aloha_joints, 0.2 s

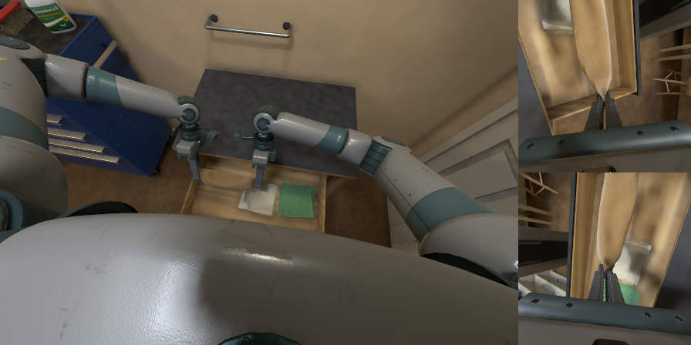R joints 51 10 -81 95 80 -97 -6, 371 52 790, -47 2 -88, 88 -2 -47, 5. L joints 81 48 -123 110 95 -69 -33, 372 294 789, -46 1 -89, -89 1 46, 6. Torso joints 769. Base. Camera 115 11 1471, 41 6 -91, 15 -99 0
[1.411, 0.837, -2.142, 1.926, 1.658, -1.198, -0.572, 0.04, 0.894, 0.175, -1.418, 1.652, 1.392, -1.685, -0.101, 0.04, 0.769, 0.000, 0.000, 0.000]

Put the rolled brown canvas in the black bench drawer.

[1.375, 0.827, -2.149, 1.912, 1.671, -1.196, -0.581, 0.04, 0.863, 0.174, -1.427, 1.640, 1.404, -1.680, -0.108, 0.04, 0.769, 0.000, 0.000, 0.000]
